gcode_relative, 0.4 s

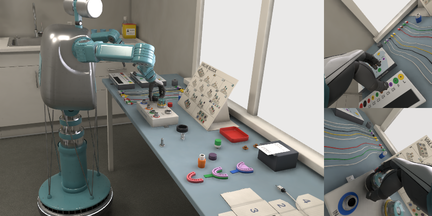R 478 -155 77, -1 -1 -100, 92 38 -1, 65, tips 15 7 125, 24 87 126, 6 87 126. L 450 309 165, 0 0 -100, -100 0 0, 54, tips 15 -12 124, 24 -81 125, 6 -81 125. Base. Camera -185 -1861 716, 36 86 -36, 93 -37 3

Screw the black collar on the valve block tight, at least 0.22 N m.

T1 G91 G1 X-0.8 Y0.1 Z0.0 A0.0 B-0.1 C18.3 S64.9
T2 G91 G1 X0.0 Y0.0 Z0.0 A0.0 B0.0 C0.0 S53.9
